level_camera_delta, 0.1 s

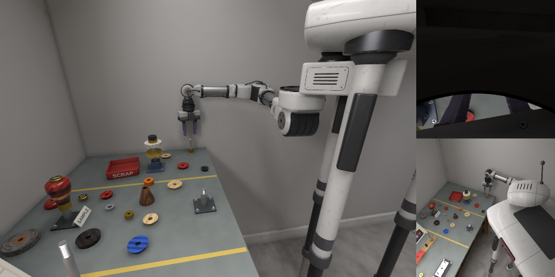R -105 307 966, 0 100 -1, 90 0 43, 46. Base. Camera 421, -1 33 94, 100 2 0

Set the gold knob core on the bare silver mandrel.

R501518499501500500500 B500500500
